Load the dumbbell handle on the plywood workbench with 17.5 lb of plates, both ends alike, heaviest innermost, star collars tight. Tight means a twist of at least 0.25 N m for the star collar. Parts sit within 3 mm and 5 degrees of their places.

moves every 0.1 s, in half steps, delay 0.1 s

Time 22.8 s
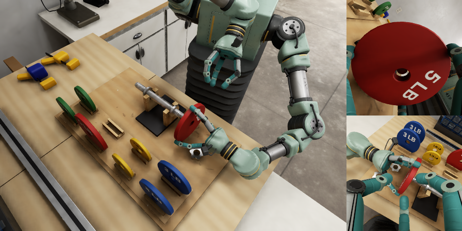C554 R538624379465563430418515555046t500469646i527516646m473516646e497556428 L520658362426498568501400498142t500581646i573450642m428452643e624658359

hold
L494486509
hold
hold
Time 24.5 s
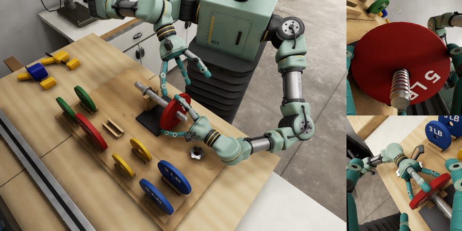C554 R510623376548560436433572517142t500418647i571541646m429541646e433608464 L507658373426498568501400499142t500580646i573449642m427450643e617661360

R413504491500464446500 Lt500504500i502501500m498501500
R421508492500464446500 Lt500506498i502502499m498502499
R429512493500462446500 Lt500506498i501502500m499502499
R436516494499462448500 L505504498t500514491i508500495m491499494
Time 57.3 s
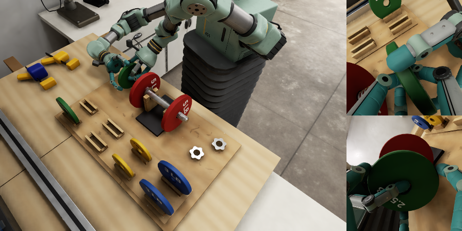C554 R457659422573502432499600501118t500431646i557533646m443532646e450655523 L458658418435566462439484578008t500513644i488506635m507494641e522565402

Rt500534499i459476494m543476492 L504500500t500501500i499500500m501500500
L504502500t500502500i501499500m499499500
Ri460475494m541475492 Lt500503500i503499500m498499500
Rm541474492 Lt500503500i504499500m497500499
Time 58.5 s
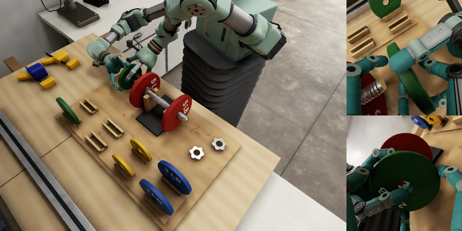C554 R457659422573502432499600502113t500436647i556534646m446534647e450655523 L459658419434566462439484578052t500535647i533481646m475484646e522565402

L550436546
L556428548m499500500
L558420543i499501500
R507492492 L556418531499500502500e556442512
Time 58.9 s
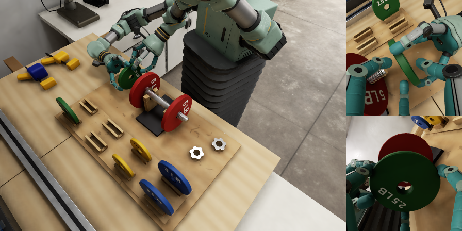C554 R457659422573502432499600502113t500436647i556534646m446534647e450655523 L467647426434565462440484578046t500531647i527484647m474484646e527557407

R516494476498498499500 L554414515499502502500e565442498
R523494464 L550420505
R527494459497496497500 L542430497502502501500
R522492466 L531450497
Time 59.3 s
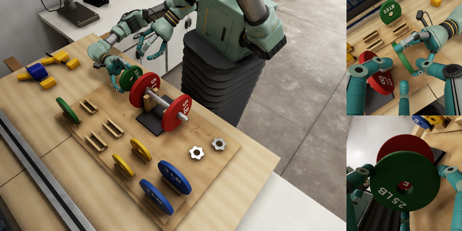C554 R459659418574501432499600501113t500436647i556535646m446534647e450656520 L475633430433565463440484579046t500531647i527484647m474484646e539547408

L518472499
R507494494
hold
hold
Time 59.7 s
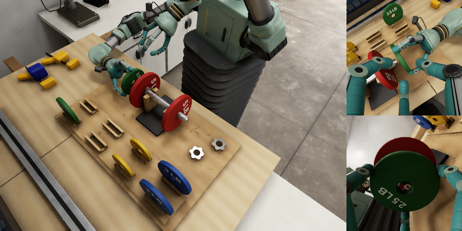C554 R461659415574500433500600500113t500436647i556535646m446534647e451657517 L478628429433565464441483579046t500531647i527484647m474484646e544543406

R504492501
hold
L507496494502498501500
R509492495 L505496476510488502500
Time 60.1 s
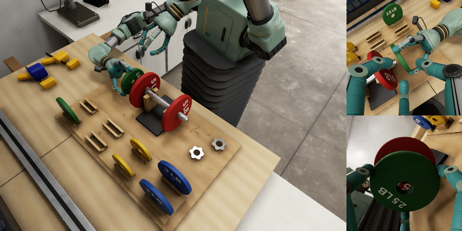C554 R461659415574500433500600500113t500436647i556535646m446534647e451657517 L478628429433565464441483579046t500531647i527484647m474484646e544543406

R511492494 L505496455519476501500
R514492491 L503496428530464501500
R515492489 L504496409538456502500
R515492489 L504494398542452502500
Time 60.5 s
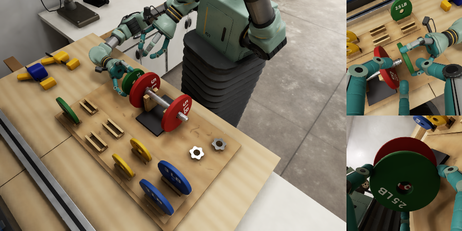C554 R462659414574500433500600500113t500436647i556535646m446534647e451657516 L478628421439569462430474566046t500531647i527485647m474484646e546544399

R517492490 L506494393542450502500
R516492491 L506494388542452502500e542538394
R516492493 L508494385542450504500
R510492496 L507494376542450504500
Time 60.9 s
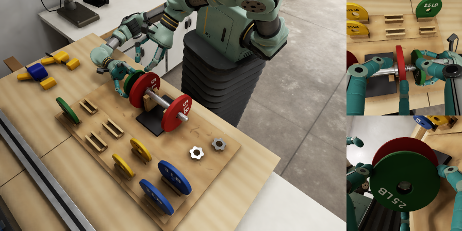C554 R464659412574500433500600500113t500436647i555535646m446534646e451657515 L479628399450579465414458529046t500531647i527485647m474484646e555552375

R508494497 L507496365542450504500
Rt500528499i459473494m539471493 L507502359542452502500
L507508359542452502500
L506518367542450502500
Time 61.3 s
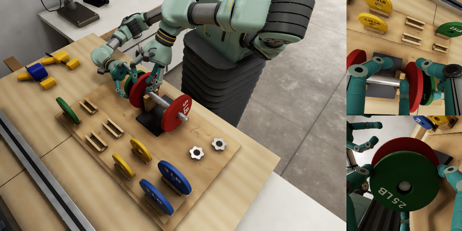C554 R465659411574500433500600500113t500436647i555535646m445533647e451658515 L480629375458587474411454491046t500531647i527485647m474484646e566562358

L505530375540450503500
L505542386540450503500
L506552393540450503500e514568454
Ri459472494 L506558399542452502500
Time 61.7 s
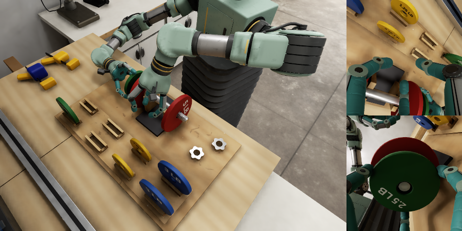C554 R465659411574500433500600500113t500436647i555535646m445533647e451658515 L481636354463592484421460453046t500531647i527485647m474484646e571574347

L506560405540454503500
L506554421533460503500
L506542438527466502500
L503524465
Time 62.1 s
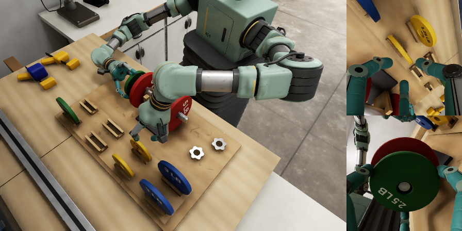C554 R465659411574500433500600500113t500436647i555535647m445533647e451658515 L481645340465593495435472430046t500531647i527485647m474484646e573583342

L502508486506490500500
Ri459471494m540473493
hold
hold
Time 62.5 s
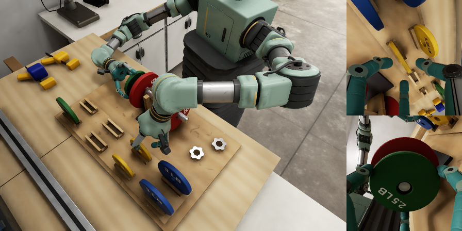C554 R465659411574500433500600500113t500436647i555535647m445534647e451658515 L481648336465594497440475424046t500531647i527485647m474484646e573586341

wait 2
L502496505
L499496508
L498496510
hold
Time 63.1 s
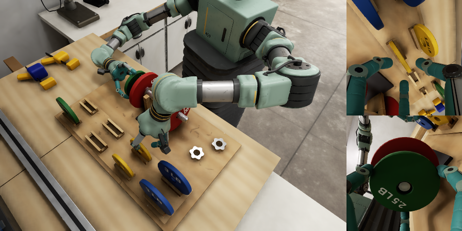C554 R465659411574500433500600500113t500436647i555535647m446534647e451658515 L481648337465594497440475424046t500531647i527485647m474484646e573586341

hold
hold
hold
R520492487 L500524506
R537492472499498502500 L494552510502500501500
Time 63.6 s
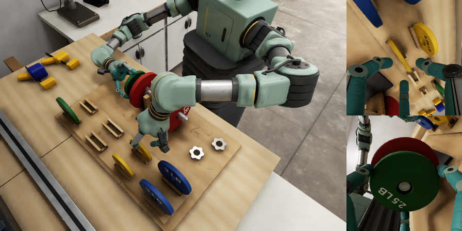C554 R465659411574500433500600500113t500436647i555535647m446534647e451658515 L481648337465594497440475424046t500531647i527485647m474484646e573586341

R547492463 L490578515
R541494467 L487582516t500496500i496502500m503502500
R532492474 L490574515t500495500i495503500m504502500
R526492483 L491558516t500495500m504502500
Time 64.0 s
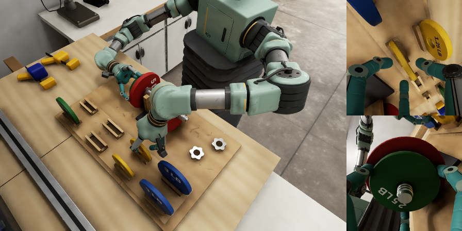C554 R471659405575501434499600500113t500436647i555535647m446534647e452659511 L479659339465594498440476424045t500530647i527485647m474485646e570592340

R520492489500500500500 L496534511t500495500i495503500m504502500
R519492490 Lt500495500i495503500m504503500
L507500499499500502500t500495500i495503500m504503500
Rt500521500i469478498m531479497 Lt500495500i495503500m504503500
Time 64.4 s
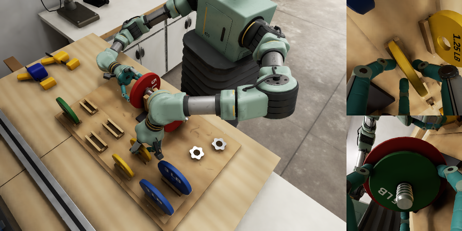C554 R472659404574501433500600501113t500436647i555535647m446534647e452660510 L476667342465594498440476424030t500523647i520489647m479488646e567596340

R512494496t500507501i489492502m511493501 Lt500495500i495503500m504502500
R506494500t500499500i501500500m499500500 Lt500495500i495503500m504502500
R506496502t500497500i502501500m498500500 Lt500495500i495503500m504502500
Rt500496500i502500500m497500500 Lt500501500i495503500m504502500
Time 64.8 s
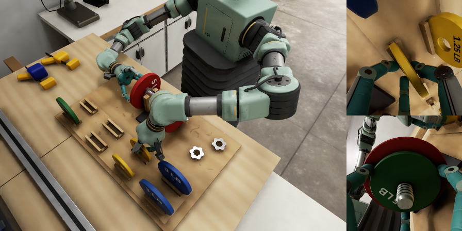C554 R472659404575501433500600500115t500436647i557536647m445536646e452660510 L477667341464593498440475424021t500518647i515491647m483490647e568596339

Rt500494500i503500501m497500501 Li495503500m504502500
R501500503t500495500i502498501m498499501 Li495503499m504503500
R484500517t500496500 Li494503499m504503500
R464502535 Li495503500m504503500
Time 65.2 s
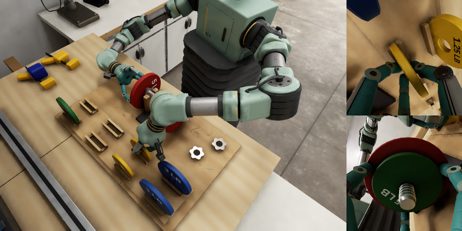C554 R473658404575500434500600500124t500431647i561538647m441537647e452659510 L477667341464593498440475424014t500519647i510495647m487493647e568596339

R440502558t500500499i499499500m501500500 Li496502500m505502500
R428502572t500501500 Li497502500m505502500
R420500580t500502500i498499500m500499500 Lm505503500
R418498581i499499500 Lt500499500i498501499m502501499
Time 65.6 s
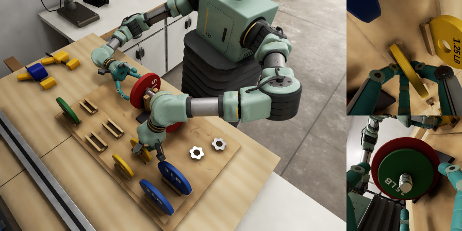C554 R464659412575501434499600501124t500430647i560536647m441536647e451657515 L477667340464593498440475424007t500519647i505497647m491495647e568596339

R419498578498502499500i500499500 Lt500488495i485508490m514508490
R423498575i500499500 Lt500478489i473514479m525514480
R435498565 Lt500473483i467518469m532518470
R449496551 Lt500477485i471514472
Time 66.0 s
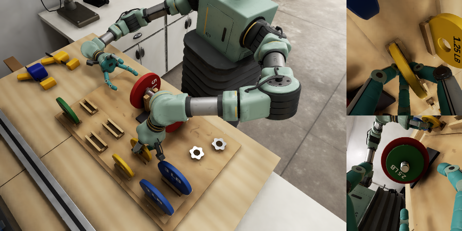C554 R449659426574500433500600500122t500431647i560535647m441535647e450653521 L477667341464593498440475424000t500514645i502502645m494495646e568596339

R473496530 L502496501t500478486i472513473
R490496515 Lt500505502i507494505m495507502
Lt500499500i507496507m497508500
Lt500490495i497501499m509514491
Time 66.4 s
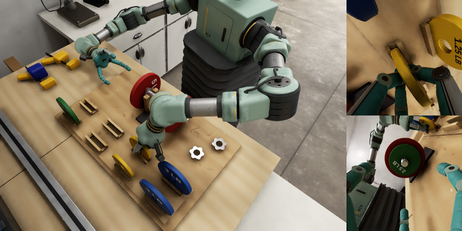C554 R441659432574500433500600500122t500431647i560535647m441535647e449651522 L477668341465594498440476424006t500513644i489507636m504494643e567596339

Lt500477486i484508484m523521475
Lt500482490i489506490m518518481
Lt500501501i510494508m496505501
R503498503 L503492503t500497499i506496506m500508498
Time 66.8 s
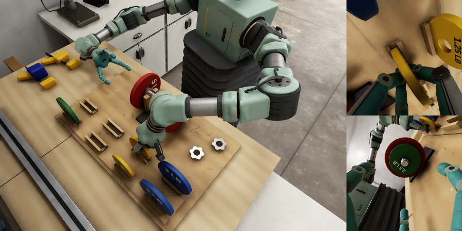C554 R442659432574500433500600500122t500431647i560535647m441535647e449651522 L477668341464593498440475424006t500511644i488508635m505495642e568596339

L502490501t500490496i499500500m508512492
Lt500484491i493504493m515516485
R503496503 Lt500490495i499500499m508513491
Lt500490495i499500500m508513492
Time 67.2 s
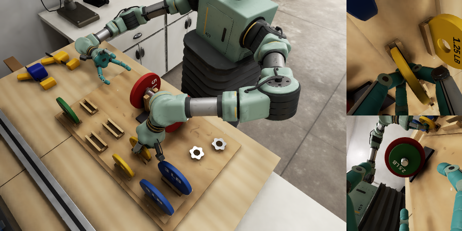C554 R441659432574500433500600500122t500431647i560535647m441535647e449651522 L477667340464593498440475424005t500512645i489507637m503494644e567596339

Lt500489495i498501499m510513491
Lt500487493i496502497m512515489
L503478503t500486493i495503496m513515488
L505452504t500486492i494503495m513516486
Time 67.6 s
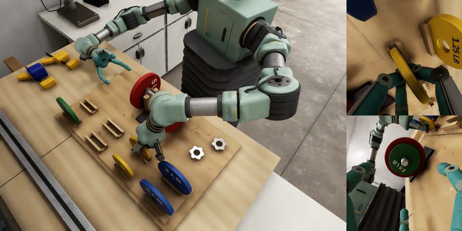C554 R441659432574500433500600500122t500431647i560535647m441535647e449651522 L477667340464593498440475424005t500512645i489507637m504494644e567596340

L501426513496506500500t500483491i491505493m516517484e494458515
L498410532487516501500t500483490i491505492m516517483
L493412551478524500500t500481488i489506489m519519480
L490418563472530500500t500479486i487508486m521520477
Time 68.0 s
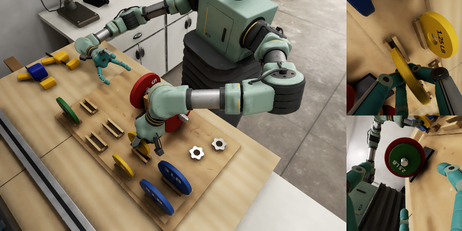C554 R441659432574500433500600500122t500431647i560535647m441535647e449651522 L476656343464593496436472428005t500511645i488507637m504495644e568587342

L488430566470532499500t500477485i485508484m523521474
L488436566470534499500
L489438565470534499500m521521475
L489438565470534499500
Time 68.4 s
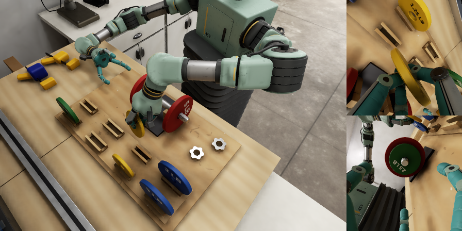C554 R441659433574500433500600500122t500431647i560535647m441535647e449651522 L474646353464592487425463445006t500510644i487507636m507495642e565579347

L488440566470534499500
L489444571472534500500
L488450573472534500500
L487456575470534499500
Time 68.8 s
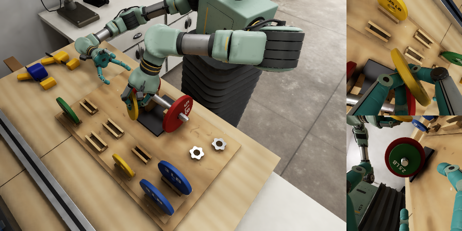C554 R441659432574500433500600500122t500431647i560535647m441535647e449651522 L471636364461590479416456470006t500510644i487507636m507495642e561570354

L487462576470534499500
L486468578470536499500
L487474581472536500500e462464556
L487480581472534500500
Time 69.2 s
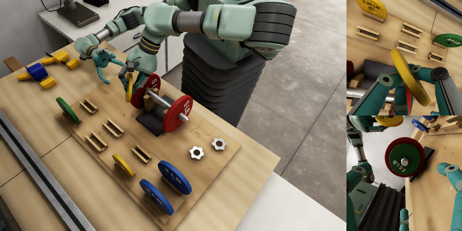C554 R441659433574500433500600500122t500431647i560535647m441535647e448651521 L468630377457586472411454496006t500510644i487507636m507495642e555563363

L487486585472534500500
L487490587470534499500
L487496587470534499500
L485500585470534499500
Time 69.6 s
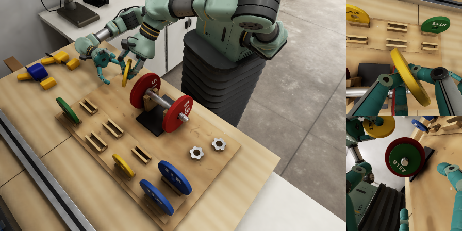C554 R441659433574500433500600500122t500431647i560535647m441535647e449651521 L465627391451580467413456523006t500510644i487507636m507495642e549556373

L487512581472534500500
L489522575472534500500
L492542568472534500500
L494562558472534500500
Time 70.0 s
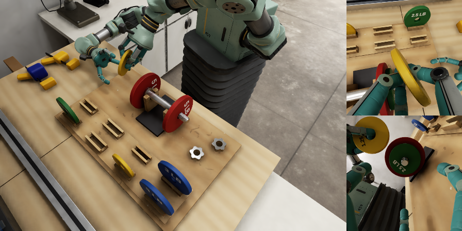C554 R441659433574500433500600500122t500431647i560535647m441535647e449651521 L461630406444574463420464548006t500510644i487507636m507495642e541554385

L496586548472534500500
L496604537472532500500e429546553
L500606528477530499500e433552549
L501590520480524501500i486508486e441552541
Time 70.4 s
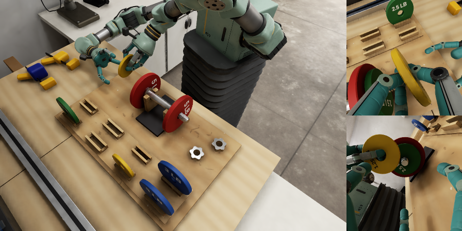C554 R441659433574500433500600500122t500431647i560535647m441535647e449651521 L459644415437568463432475569006t500510644i487507636m507495642e531558395

L503560514487518501500
L506530507
hold
hold
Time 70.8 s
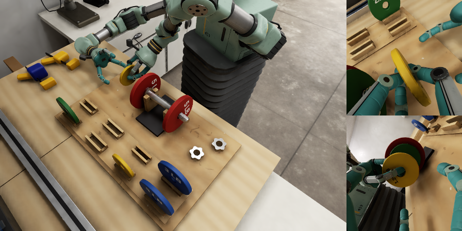C554 R441659433574500433500600500122t500431647i560535647m441535647e449651521 L458658418433565464441483579007t500510644i487508636m507495642e522565401

hold
hold
hold
hold
L505496498
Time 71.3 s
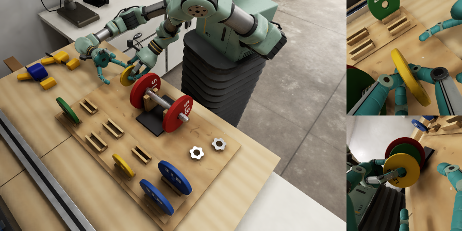C554 R441659433574500433500600500122t500431647i560535647m441535647e449651521 L458658418433565464441482579007t500510644i487508636m507495642e522565401

L505498498
hold
L504496500500500500500
L504494500
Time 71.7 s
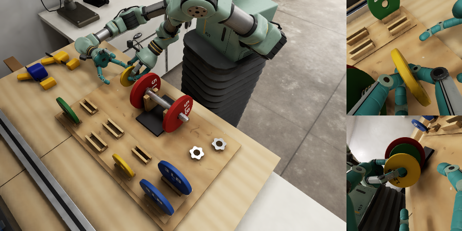C554 R441659433574500433500600500122t500431647i560535647m441535647e449651521 L458658418433565464441483579007t500510644i487508636m507495642e522565401

hold
R507496499
R522496489502500501500 L504494500499498497500
R541496478504500501500e501504503 L506494500495496496500
R562494464503502503500e503510508
R570494459503502503500e504510506 L506494502
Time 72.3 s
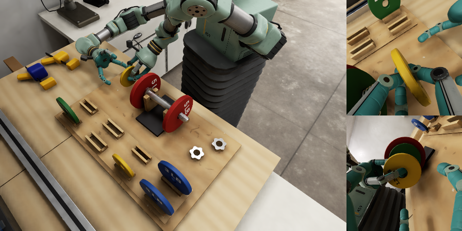C554 R444659431574501433500600501122t500431647i560535647m441535647e449651522 L458658418434565463440484579007t500510644i487508636m507495642e522565401

R567494458
R555496460t500503500i498498500m502499500
R538498470502500501500t500505500i497497500m503498500
R523498481i497498500
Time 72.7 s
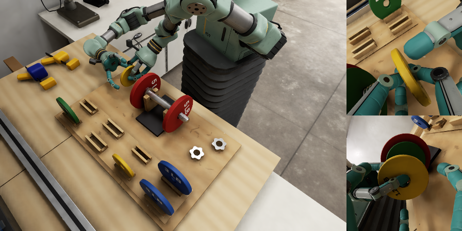C554 R455659423574503432498600502120t500432647i559534647m441534647e450654523 L458658418435565462440486578007t500511644i487508636m507495642e522565403

Ri496498500m503498500
R507496499t500502500i496498500m503498500
Ri496498500m503498500
R504496500t500502500i496498500m504498500
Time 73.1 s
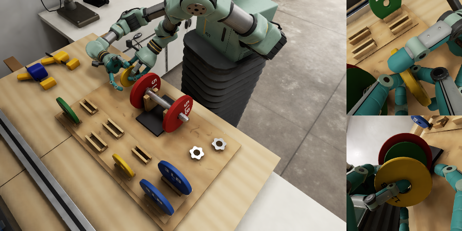C554 R457659422574503433498600503112t500436647i555532647m444532647e450654522 L458658418435565462440486578007t500511644i487508636m507495642e522565403

Rt500503500i496498500m504498500
Rt500503500i496498500m504498500
Rt500503500i496498500m504498500
Rt500503500i496497500m504498500
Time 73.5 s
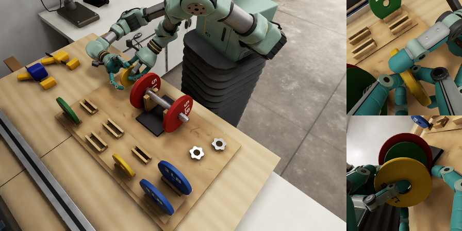C554 R457659422574503433498600503103t500439647i551530647m448530647e450654522 L458658418435565462440486578007t500511644i487508636m507495642e522565403

Rt500503500i496497500m504498500
Rt500503500i496497500m504497500 L504498500t500482489i489506488m518515481
Rt500499500i501500500m504497500 L504500500t500493496i496503496m507507494
Rt500509500i488493499m512493499 L504502500t500501500i501500500m499500500
